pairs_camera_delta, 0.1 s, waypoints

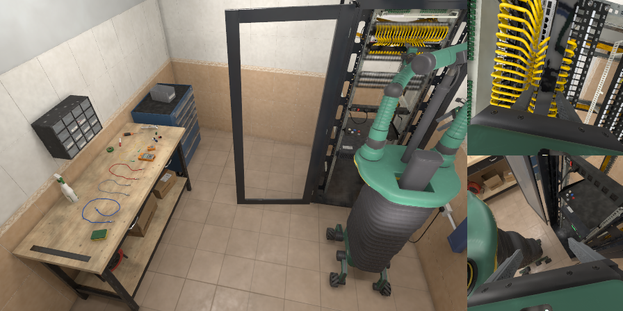R 1393 -209 1784, -45 48 75, 47 -58 66, 110. L 1179 -730 1808, 22 -66 72, 5 75 66, 52. Base. Camera 2442, -5 -74 -67

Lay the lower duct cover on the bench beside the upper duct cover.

R: position x=-1 y=+0 z=+0 rotation rx=+0.0 ry=+0.1 rz=-0.1 | L: position x=+1 y=-3 z=+3 rotation rx=-0.2 ry=+0.0 rz=+0.2 | base forward=+0 left=+0 turn_left=+0.0
